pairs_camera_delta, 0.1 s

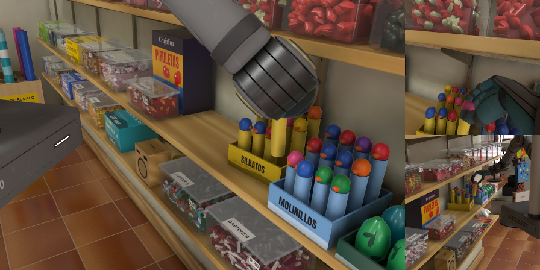R 122 -44 552, -15 37 92, 82 -47 32, 18, tips 12 23 104, 18 53 106, 3 54 105. Camera 1025, 2 -91 -40

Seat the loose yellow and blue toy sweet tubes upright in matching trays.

position x=+3 y=+0 z=+0 rotation rx=+2.2 ry=+1.1 rz=+0.2 grip=-15 thumb thumb_x=+2 thumb_y=+15 thumb_z=-5 index index_x=-1 index_y=-10 index_z=-3 middle middle_x=+0 middle_y=-4 middle_z=-1
